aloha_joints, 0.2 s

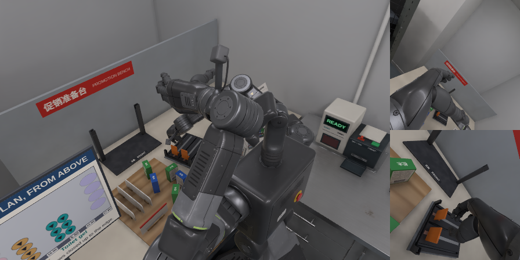R joints 104 15 -119 88 64 -67 74, 557 -81 1011, -2 -28 -96, 100 6 -3, 20, tips 15 29 124, 24 65 125, 6 65 125, -10 40 65, -22 40 57. L joints 25 131 68 97 -57 87 -49, 141 183 1667, 64 -75 -18, -74 -66 11, 96, tips 15 12 123, 21 -106 124, 4 -106 125, -13 -107 122, -28 -104 102. Torso joints 378. Base. Camera -298 574 1999, 56 -51 -65, -71 -70 -6
[0.437, 2.290, 1.195, 1.692, -1.001, 1.511, -0.860, 1.00, 0.015, 0.012, 0.123, 0.021, -0.106, 0.124, 0.004, -0.106, 0.125, -0.013, -0.107, 0.122, -0.028, -0.104, 0.102, 1.813, 0.268, -2.085, 1.530, 1.117, -1.168, 1.286, 0.21, 0.015, 0.029, 0.124, 0.024, 0.065, 0.125, 0.006, 0.065, 0.125, -0.010, 0.040, 0.065, -0.022, 0.040, 0.057, 0.378, 0.000, 0.000, 0.000]

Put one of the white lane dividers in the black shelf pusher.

[0.438, 2.289, 1.195, 1.692, -1.001, 1.511, -0.860, 1.00, 0.015, 0.012, 0.123, 0.021, -0.106, 0.124, 0.004, -0.106, 0.125, -0.013, -0.107, 0.122, -0.028, -0.104, 0.102, 1.835, 0.303, -2.127, 1.579, 1.025, -1.022, 1.082, 0.21, 0.015, 0.030, 0.124, 0.024, 0.065, 0.125, 0.006, 0.065, 0.125, -0.010, 0.040, 0.066, -0.022, 0.040, 0.059, 0.378, 0.000, 0.000, 0.000]
